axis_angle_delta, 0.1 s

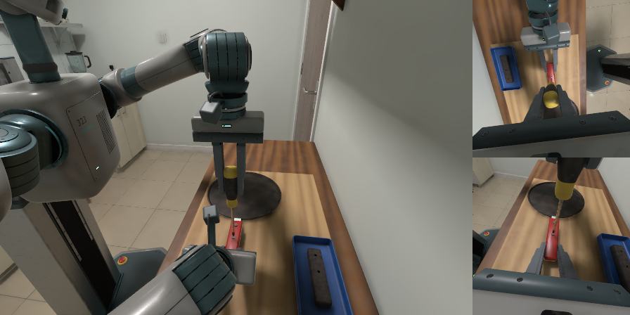R 473 -276 50, 19 68 -71, 96 -26 0, 30. L 484 -238 214, 0 0 -100, -97 23 0, 29. Base. Camera 455 -623 505, 9 87 -49, 99 -12 -2

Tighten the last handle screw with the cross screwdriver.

right position: 0.0 0.0 0.0; rotation: 0.52 0.68 -0.52 0.2; gripper: 1.9
left position: 0.1 0.0 0.0; rotation: 0.00 0.00 1.00 34.0; gripper: 0.0
base: 0.0 0.0 0.0
